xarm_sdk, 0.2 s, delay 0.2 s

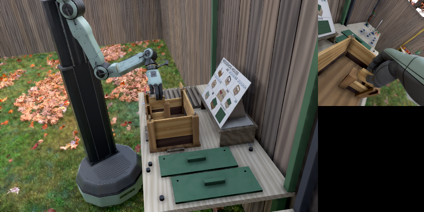R 523 239 230, 5 -5 -100, 86 -51 7, 6, tips 20 44 148, 31 69 150, 9 69 149, -13 51 67. Base. Camera 1602 -485 897, -72 48 -49, 60 80 -9
arm.set_servo_cartesian([522.8, 239.5, 229.6, 176.1, 0.7, 59.0])
arm.set_gripper_position(43)
arm.move_thumb(19.5, 43.8, 148.2)
arm.move_index(31.0, 68.5, 149.8)
arm.move_middle(8.5, 68.9, 149.1)
arm.move_ring(-13.4, 51.4, 67.4)
base.move(0.0, 0.0, 0.0)

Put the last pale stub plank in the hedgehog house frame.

arm.set_servo_cartesian([522.4, 238.5, 214.9, 176.2, 0.2, 58.9])
arm.set_gripper_position(0)
arm.move_thumb(23.4, 72.8, 135.9)
arm.move_index(28.0, 53.9, 144.1)
arm.move_middle(7.2, 55.4, 142.6)
arm.move_ring(-13.4, 50.5, 68.0)
